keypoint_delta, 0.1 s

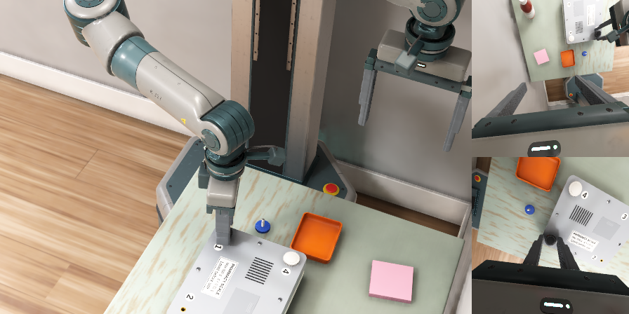R 0 1132 889, 0 100 0, -13 0 -99, 36. L 289 881 900, 0 100 0, -91 0 40, 128. Camera 1212, 1 73 69, 100 -2 0

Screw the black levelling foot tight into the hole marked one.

R500500500465500494534501508 L500500500500500500500500500
